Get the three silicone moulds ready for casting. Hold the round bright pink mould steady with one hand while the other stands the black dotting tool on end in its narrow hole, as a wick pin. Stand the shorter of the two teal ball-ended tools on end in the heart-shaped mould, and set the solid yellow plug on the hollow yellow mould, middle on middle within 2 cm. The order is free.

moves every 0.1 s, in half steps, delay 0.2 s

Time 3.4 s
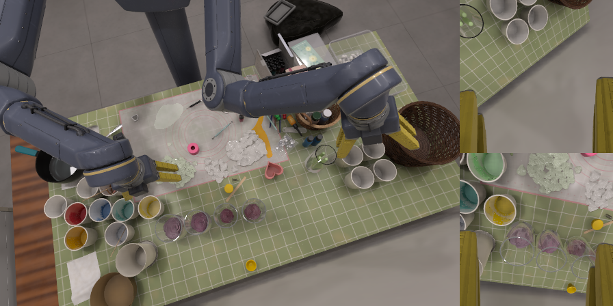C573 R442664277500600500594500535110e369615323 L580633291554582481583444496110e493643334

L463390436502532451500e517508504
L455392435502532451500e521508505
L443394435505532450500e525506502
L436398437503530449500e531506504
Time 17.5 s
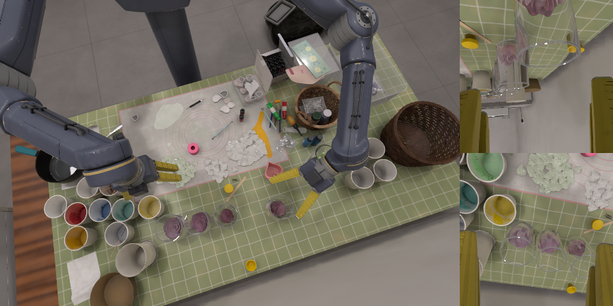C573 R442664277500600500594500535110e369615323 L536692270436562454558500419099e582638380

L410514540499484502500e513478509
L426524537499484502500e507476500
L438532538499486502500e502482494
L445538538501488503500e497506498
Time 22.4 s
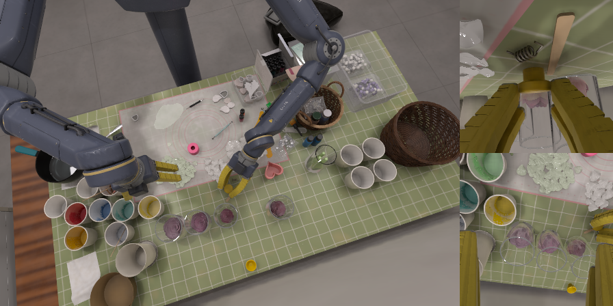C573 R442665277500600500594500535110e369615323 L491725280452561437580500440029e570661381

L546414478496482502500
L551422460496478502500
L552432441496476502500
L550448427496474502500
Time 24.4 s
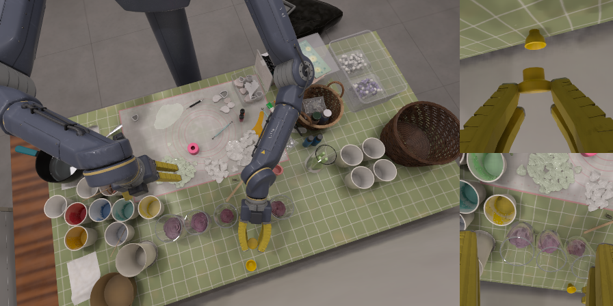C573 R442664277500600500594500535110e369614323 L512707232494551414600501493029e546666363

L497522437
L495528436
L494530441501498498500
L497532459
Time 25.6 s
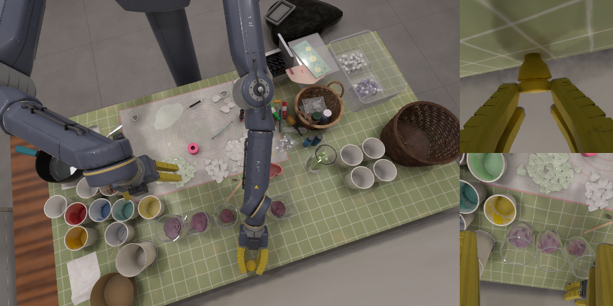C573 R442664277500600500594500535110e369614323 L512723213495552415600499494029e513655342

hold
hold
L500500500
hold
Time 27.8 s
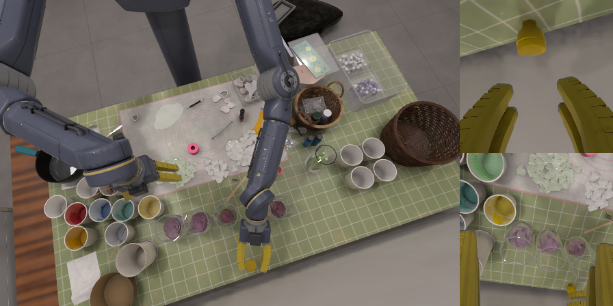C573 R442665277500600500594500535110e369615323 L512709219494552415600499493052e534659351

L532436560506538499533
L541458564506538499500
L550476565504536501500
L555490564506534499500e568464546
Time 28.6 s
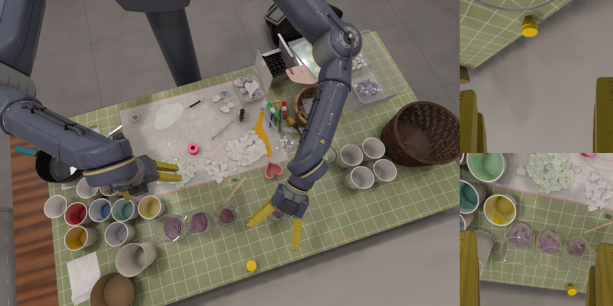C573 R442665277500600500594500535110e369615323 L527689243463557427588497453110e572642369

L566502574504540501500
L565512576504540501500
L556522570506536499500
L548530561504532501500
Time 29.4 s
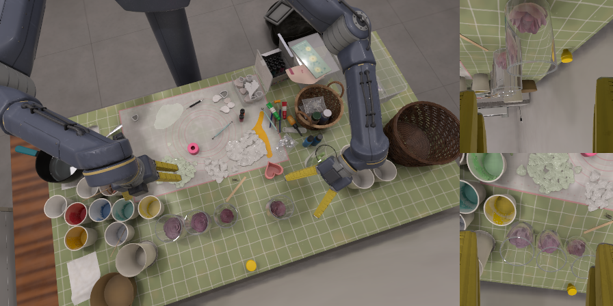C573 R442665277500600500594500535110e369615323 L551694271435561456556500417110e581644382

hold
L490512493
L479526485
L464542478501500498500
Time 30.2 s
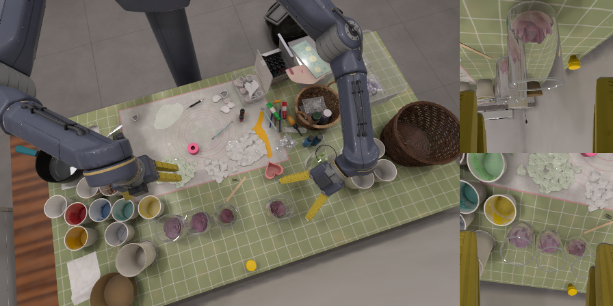C573 R442664277500600500594500535110e369614323 L546702268434562458554501416110e575648377

L470528480e474508478
L477522484
L483514489
L489510495
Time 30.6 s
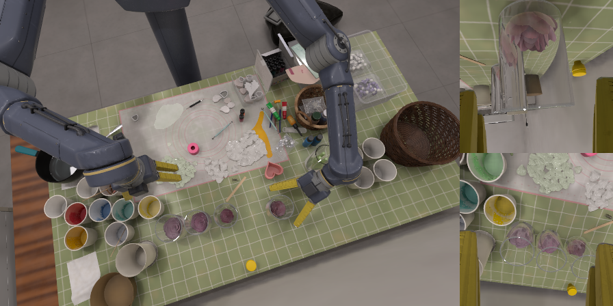C573 R442664277500600500594500535110e369614323 L538709264434562458554500416110e569652372

L495506497
hold
hold
L500500500500500500460
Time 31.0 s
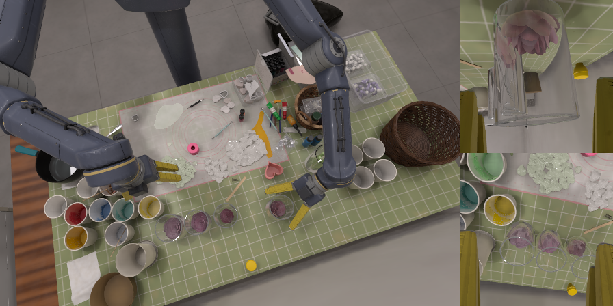C573 R442664277500600500594500535110e369614323 L536711262434562457554500416110e566653370

L500500500500500500460
L500500500500500500460
hold
L500500500500500500462
hold
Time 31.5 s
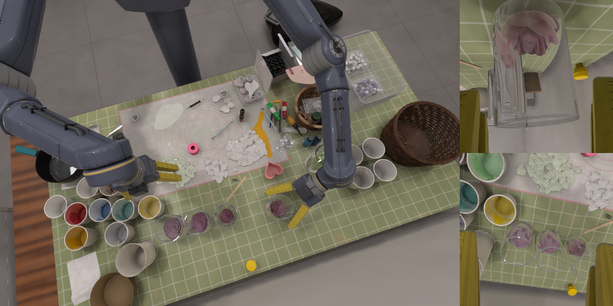C573 R442664277500600500594500535110e369614323 L536712262434562457554500416101e566653370

hold
hold
hold
hold
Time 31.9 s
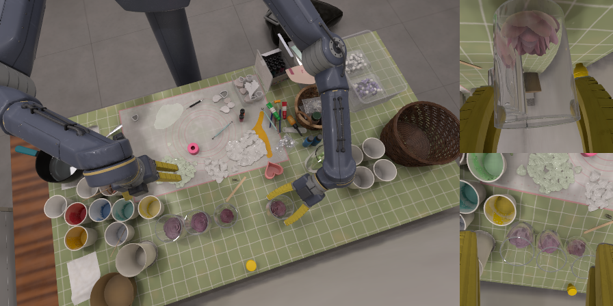C573 R442665277500600500594500535110e369614323 L536712262434562457554500416077e566653370

L500490500
L497482501
L486472500
L470472499
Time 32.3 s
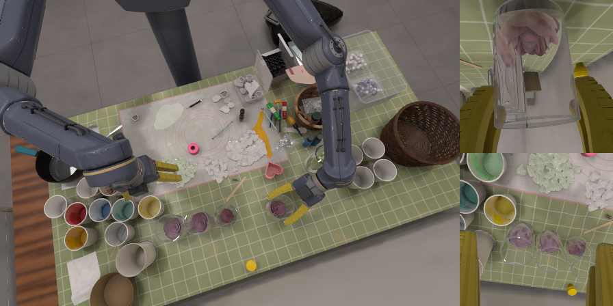C573 R442665277500600500594500535110e369614323 L536711262434562457554500416077e566653370

L447476496
L431486494
L422496493
L426502495501500503500e486502488
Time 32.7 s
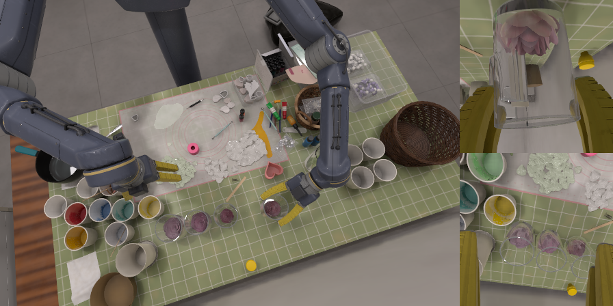C573 R442665277500600500594500535110e369614323 L528706261434562457554500416077e568652371

L443510498e486504488
L465518498e486510493
L484524499
L493520500
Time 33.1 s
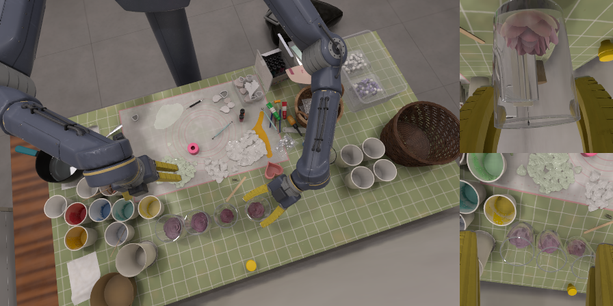C573 R442665277500600500594500535110e369614323 L515707260433561458554500416077e566652369

L500512500
L502506501501500498500
hold
hold
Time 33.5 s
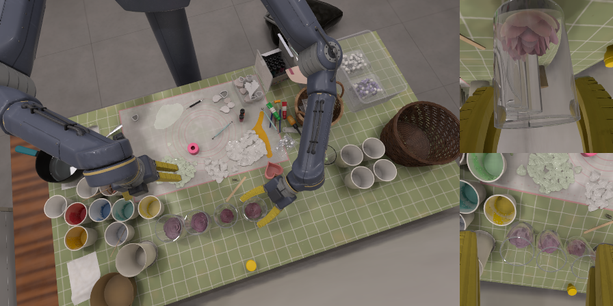C573 R442664277500600500594500535110e369614323 L513711260433561458554500416077e564655369

R508508513500490500460 L500500500500500500531
R516516526500480500460
R525524539500470500460
R529528546500464500500
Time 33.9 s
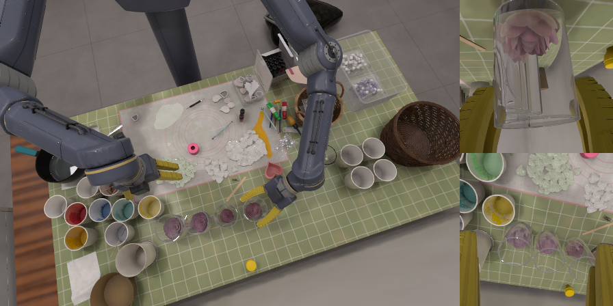C573 R443666279500600500592500539110e369615323 L513711260434562458554500416077e564655368

R532534553500460500460
R533532551500460500460
R531532550500460500462
R531532550502460501500e517540507
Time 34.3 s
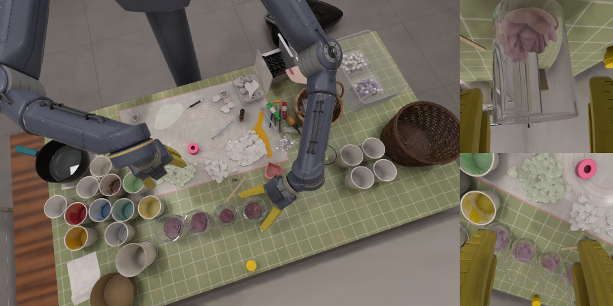C573 R449671288500600500579500561076e370620323 L513711260434562458554500416108e564655368

R532534553502460501500
R533532551500460500500 L502500501
R531530550500460500500 L507492505
R533532551501460498500 L513482509
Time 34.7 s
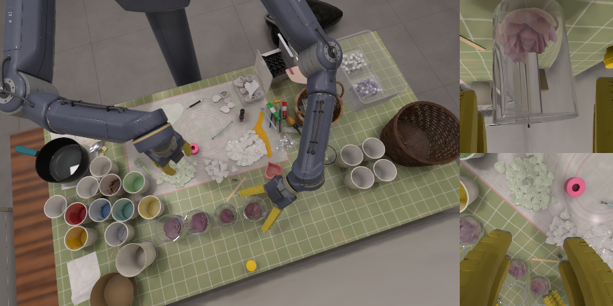C573 R455678299500600500559500581048e373628325 L513711260434562458554500416110e564655368

R533532551501460498500 L523472513
R533532551500460500500e525542512 L526462518
R531530550500460500500 L536450522
R533532551500460500500 L541438525
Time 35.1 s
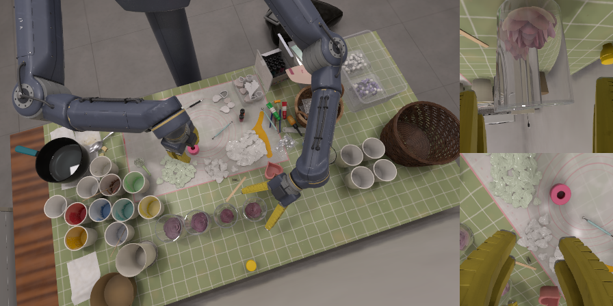C573 R462685309500600500533500594045e377635326 L516707262434562458554500416110e567653370

R529534549500460500500 L539436524
R529538549502460501500 L534442521
R526544544502460501500e526550522 L524462514
R525548541500460500500 L512482508
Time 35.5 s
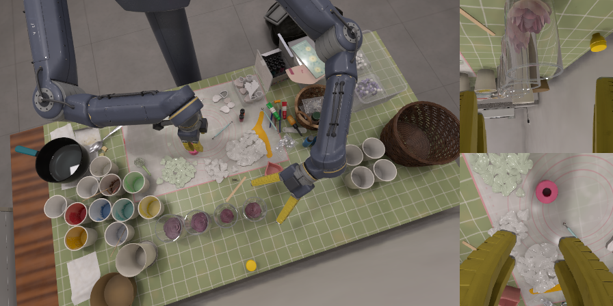C573 R468691319500600500505500600045e383643329 L524695267434562458554500416110e575647376

R525552539500460500500 L502496504
R522552535500460500500
R522552535500460500500
R521552536498460499500e520556535
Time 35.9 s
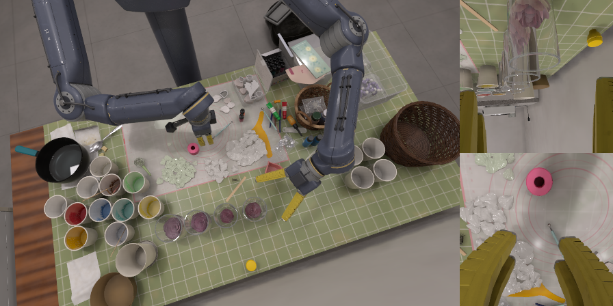C573 R473701328500600500477500597045e388653334 L527691269434562458554500416110e578644378

R523554537498460499500e520556538
R523554537500460500500e522552539
R521548533500462500500
R517542528500468500500
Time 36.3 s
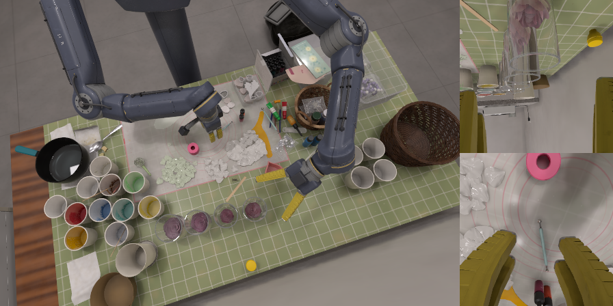C573 R478712335500600500450500586045e392664341 L527691269434562458554500416110e578644378

R513530521498478499500
R507518512498488499500
R502506504
hold
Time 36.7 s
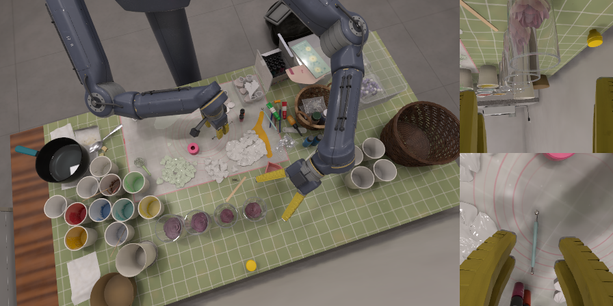C573 R481720340500600500433500575045e396671347 L527691269434562458554500416110e578644378

hold
R500506500500500500470
R503514499
R506524502500498500500
R508528503
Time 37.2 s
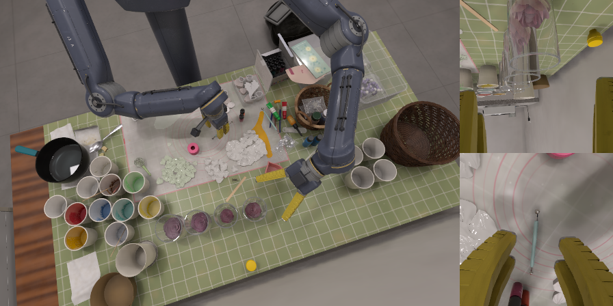C573 R481720340500600500433500574045e396672348 L527691269434562458554500416110e578644378

R506532502500498500500
R504532501e505522521
R502534501
R501532503
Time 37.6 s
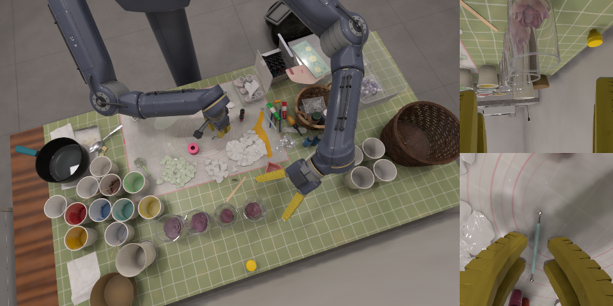C573 R483726341500600500432500573016e397675350 L527691269434562458554500416110e578644378

R500526500
R500518500
R500510500
hold
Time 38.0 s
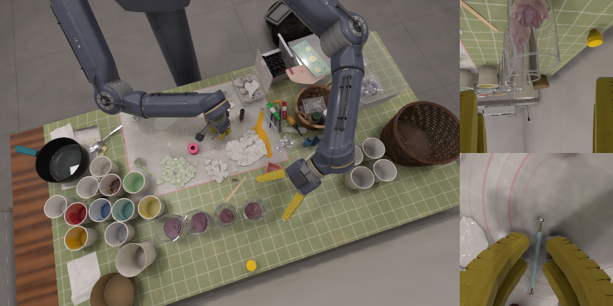C573 R483732341500600500432500573016e398679354 L527691269434562458554500416110e578644378

R500502500
hold
hold
hold
R500502500
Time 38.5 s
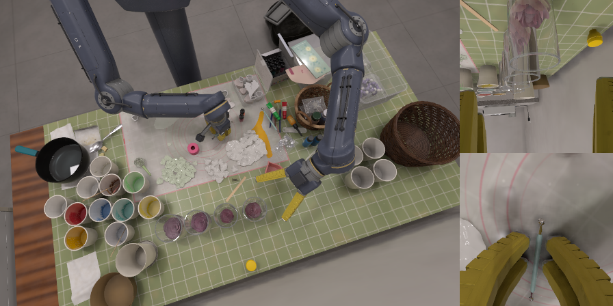C573 R483734341500600500432500573016e398679354 L527691269434562458554500416110e578644378

R500504500
R499506502
R499506502500500500492
R499508502500500500492
R499508502502500501492
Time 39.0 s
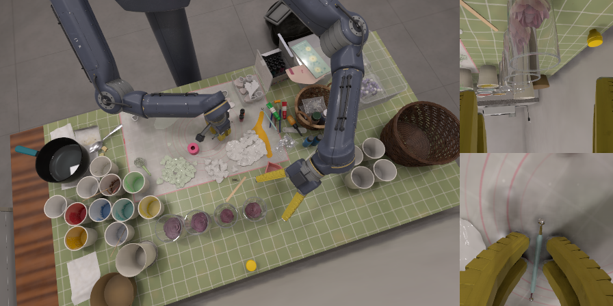C573 R483734341500600500432500573016e398680355 L527691269434562458554500416110e578644378

hold
R499506502500500500493
R499506502500500500495
R499506502500500500495
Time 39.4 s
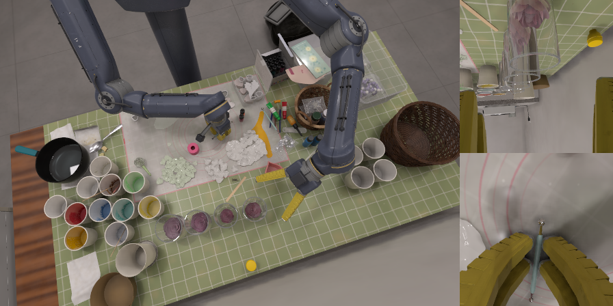C573 R483734341500600500432500573009e398680355 L527691269434562458554500416110e578644378

R499506502502500501495
hold
hold
R500504500
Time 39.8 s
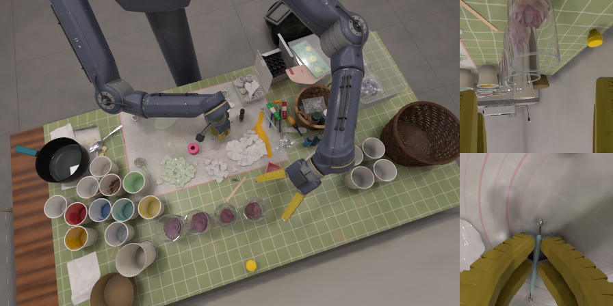C573 R483734341500600500432500573003e398680355 L527691269434562458554500416110e578644378

R500500500
R500492500
R499474502
R500460500
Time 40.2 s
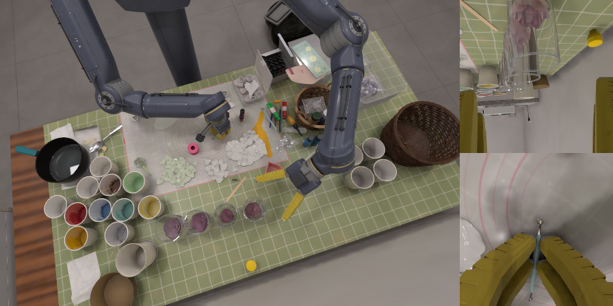C573 R483734341500600500432500573002e398679354 L527691269434562458554500416110e578644378

R500452500
R500454500
R500466500e499486487
R500482500
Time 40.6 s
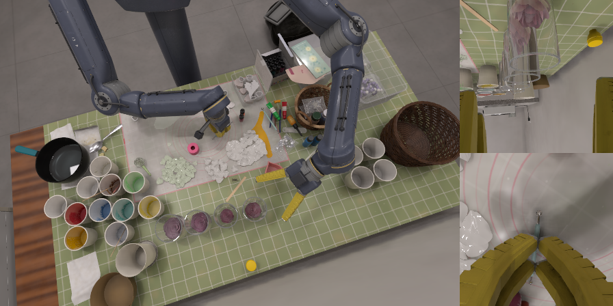C573 R483726341500600500432500573000e398676351 L527691269434562458554500416110e578644378

hold
hold
hold
R494498508500490500540
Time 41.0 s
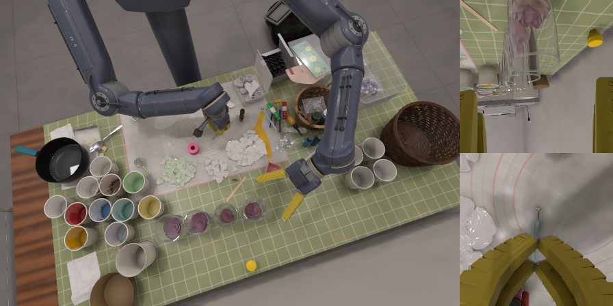C573 R483722341500600500432500573000e398674349 L527691269434562458554500416110e578644378

R487496515500478500540
R480494523500468500540
R476494528500464500540
R474494531500462500540
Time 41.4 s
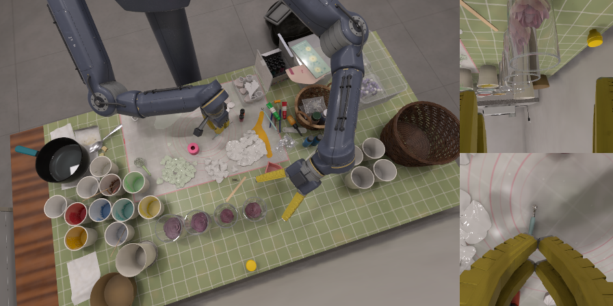C573 R481722343500600500425500566000e396674349 L527691269434562458554500416110e578644378

R474494531500460500540e476510503
R474494531502458501540
R474494531502458501540
R474492531500460500540
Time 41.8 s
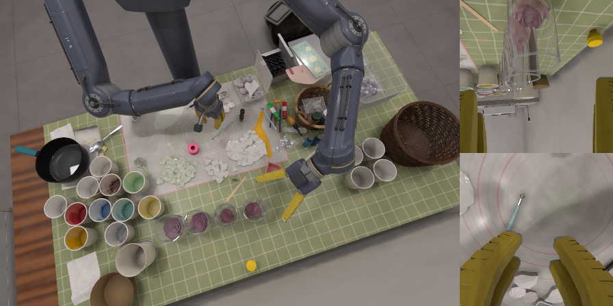C573 R476720349500600500410500543040e391675349 L527691269434562458554500416110e578644378

R474494531500460500536
R476494532502460501500e481506504
R476494532502460501500
R476494532502460501500
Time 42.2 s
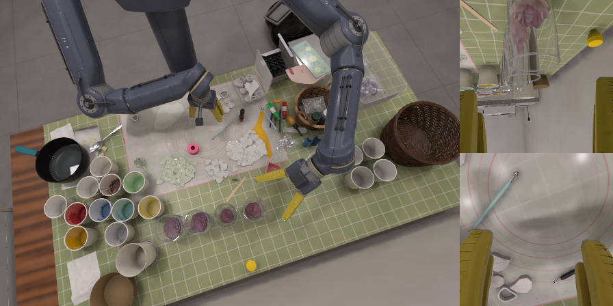C573 R471719356500600499401501515095e386676349 L527691269434562458554500416110e578644378

R474496531500460500500
R475498529500460500500e481510506
R474504531502460501500e480516511
R474508531502460501500e481516514
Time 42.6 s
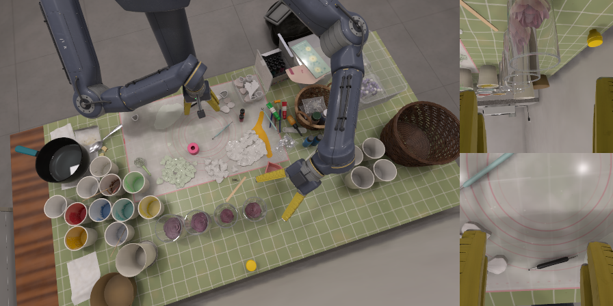C573 R466718362501600500401501486097e383677349 L527691269434562458554500416110e578644378

R476510532502460501500e481516514
R477508530500462500500e483516515
R479508524500466500500
R486506517500476500500
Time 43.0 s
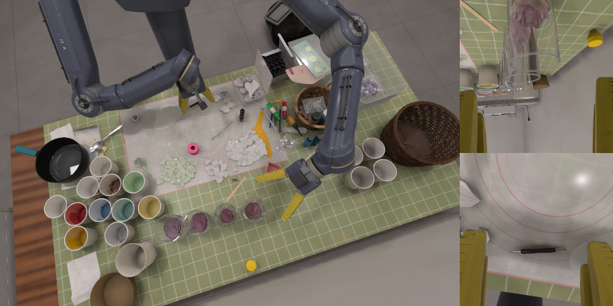C573 R460719369500600500409500458097e378680352 L527691269434562458554500416110e578644378

R493504510502488501500
hold
hold
R500516500
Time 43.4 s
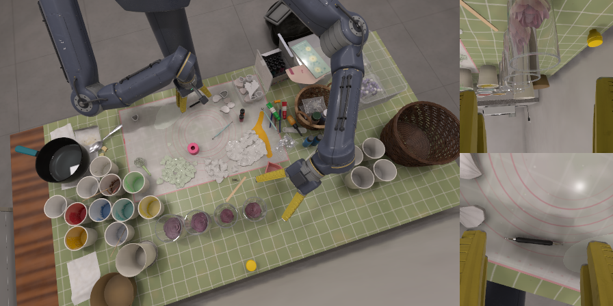C573 R458720372500600501416501446097e376682354 L527691269434562458554500416110e578644378

R499534502
R499548502497502501500e491540545
R500552500e491544549
R500546500e492536543
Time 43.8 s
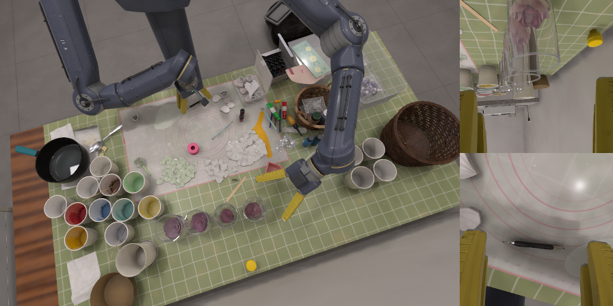C573 R458725372500600501416500446097e375684356 L527691269434562458554500416110e578644378

R500536500500500500500e493526532
R500520500
R500510500
hold
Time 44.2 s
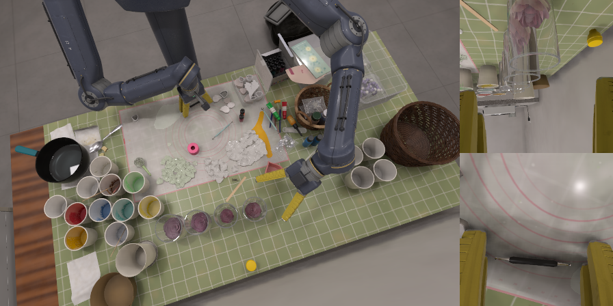C573 R458733372500600500416500446097e374692364 L527691269434562458554500416110e578644378

hold
R500500500500500500481
hold
hold
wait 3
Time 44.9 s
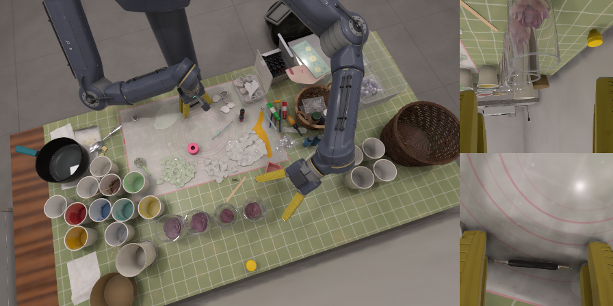C573 R458734372500600500416500446097e374692365 L527691269434562458554500416110e578644378

hold
hold
R498502499500500500493
R497496501500500500504
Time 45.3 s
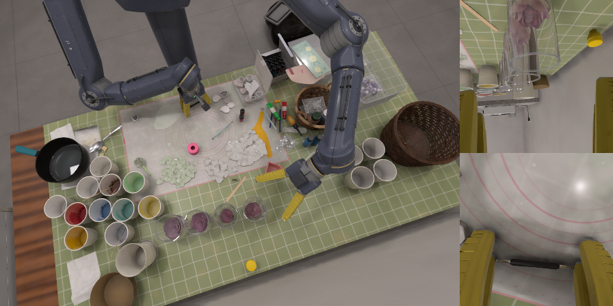C573 R458733372500600500416500446085e374692365 L527691269434562458554500416110e578644378

R497486501
R500466500
R501450498
R500446500e512460455
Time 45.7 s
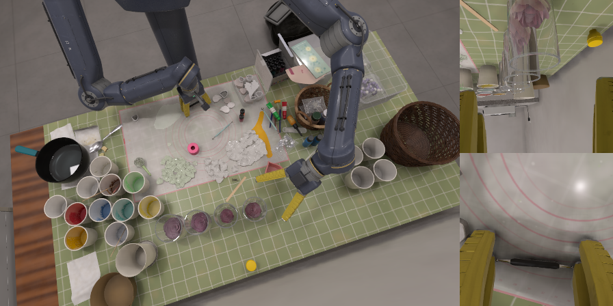C573 R458732372500600500416500446084e374692364 L527691269434562458554500416110e578644378

R500452500e511464462
R500468500
R501482498
hold
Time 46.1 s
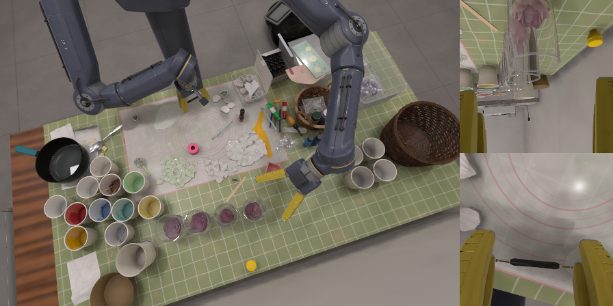C573 R458722372500600500416500446085e376684356 L527691269434562458554500416110e578644378

hold
hold
R504490476498506492500 L493498507500502500460
R509476448497510483500 L486494517501504498460
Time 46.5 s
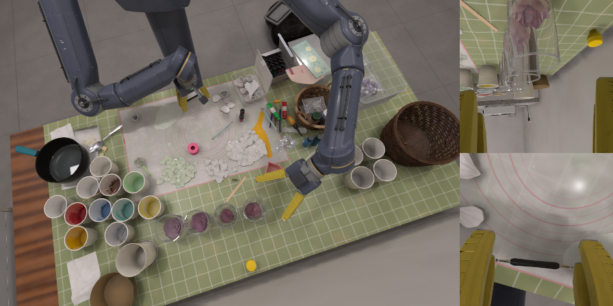C573 R458720372500600500416500446085e376682354 L527691269434562458554500416110e578644378

R511464420498514474500e463518519 L479492524501506496460
R514458405499518470500e463524526 L475490529501508496500
R517454398498520467500e469524527 L473490532502510497500
R516452395496520466500e477520523 L472488534503510495460
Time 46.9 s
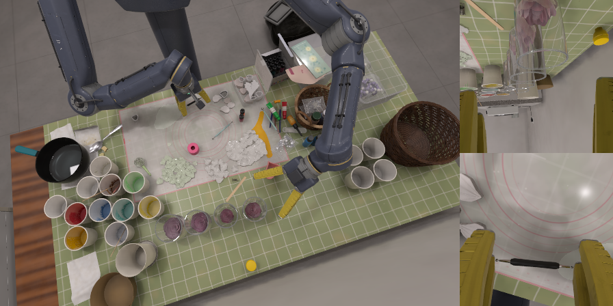C573 R459716363510600499413508451085e372684355 L524690272434563460552500415110e580643380

R516452395495520465500e485518521 L472488534503510495460
R515454396495520465500e491516520 L472488534501510496460
R515458411495520465500e493520524 L472490534502510497461
R512464426495522465500e496526531 L472490534502510497500
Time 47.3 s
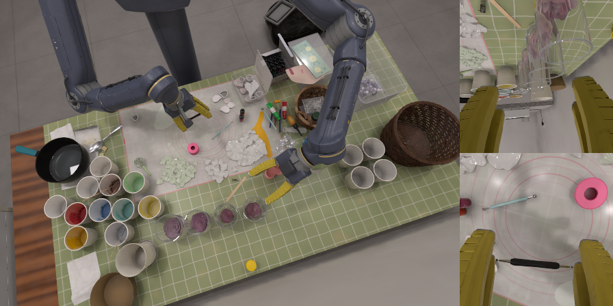C573 R463705339535594495412531465085e367688360 L518688279433566465546499411062e583640382

R508472450495522465500e493536546 L472490534503510495500
R507480468496522463500e492542558 L472490534502510494500
R505484482498520464500e494546566 L473488532501510496500
R504484483498520464500 L472488534502510497500
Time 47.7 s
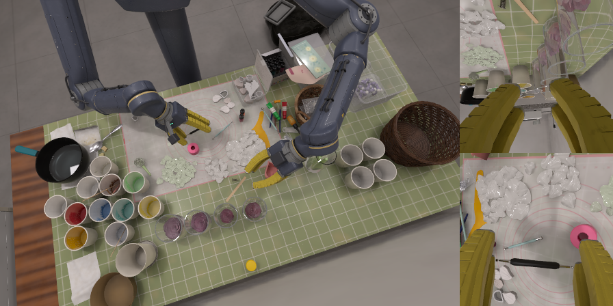C573 R465699326552584488416548475085e366692365 L513686285433568470541499409031e584639383

R504484483498522464500 L472490534502510497500e506484499
R505484486496522463500 L472490534503510495500
R505484486496522463500 L473490532503508495500
R504484483498522464500 L473488532502508497500
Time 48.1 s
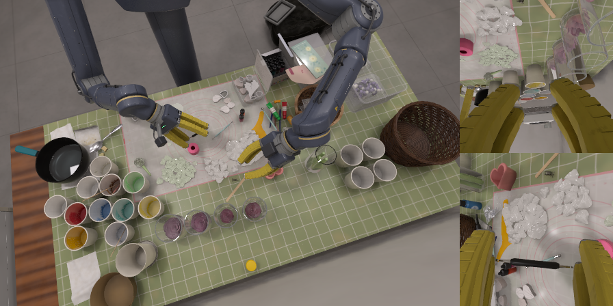C573 R466695322569569478428567486085e365700377 L507684292434571475534499406031e585636384

R504484483498522464500 L472490534502510497500
R503484485496520466500e524532575 L472490534501510496500
R501484484495520465500 L470490533502510494500
R502484482498522464500 L473488532503510495500
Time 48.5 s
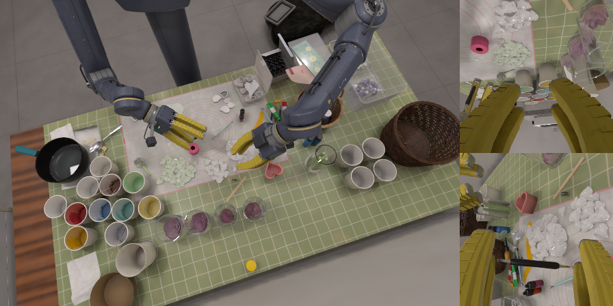C573 R467692319580550466445583495085e367707391 L502681299435573480529499404031e586634384

R502484482498522464500 L470488533502510497500
R503484485498522464500 L472490534502510497500
R501484484498522464500e544514566 L472490534502510497500
R503484485498522464500e547512563 L473490532503510495500
